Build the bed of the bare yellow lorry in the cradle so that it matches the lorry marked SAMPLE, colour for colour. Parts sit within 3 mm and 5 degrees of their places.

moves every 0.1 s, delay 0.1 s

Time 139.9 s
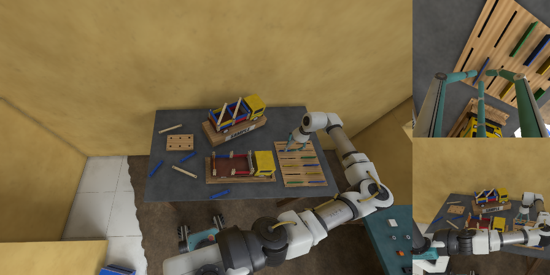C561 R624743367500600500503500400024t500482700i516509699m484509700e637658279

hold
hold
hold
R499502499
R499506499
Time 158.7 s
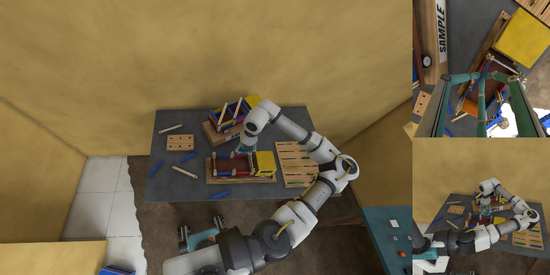C561 R548716350500600502503502400001t500492699i504504699m495504698e623661304

R499505499
R499505498
R499505498
R499505498
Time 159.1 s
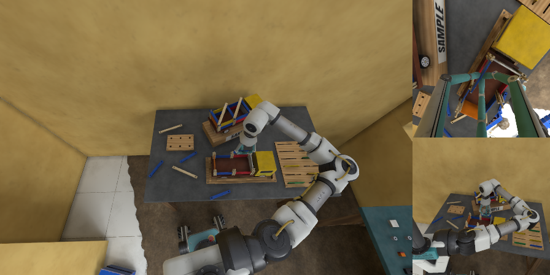C561 R548718350500600502503502400001t500492699i504504699m495504698e623661304

R500506499
R500505499
R499504499
hold
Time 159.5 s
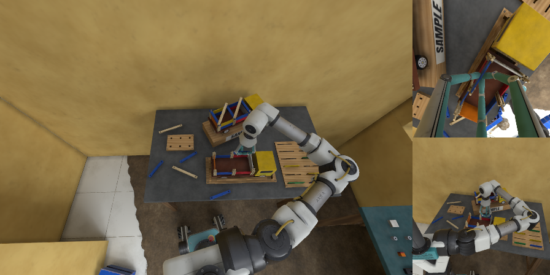C561 R548720350500600502503502400001t500492699i504504699m495504698e624662304

R499500499
hold
hold
R499503498
R499507498501500500500t500508497i491492495m508493496
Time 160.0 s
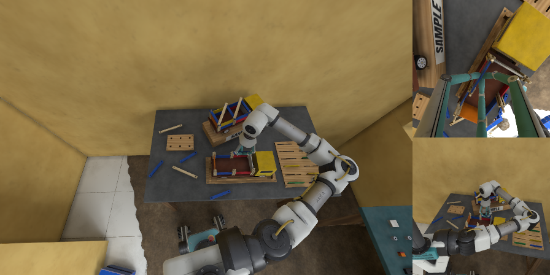C561 R548721350500600502503502400001t500492699i504504699m495504698e624662304

R499510498t500503499i497497499m503498499
R499509499t500499500i501500500m499500500
Rt500499500i501501500m499501500
Rt500499500i502501500m498501500
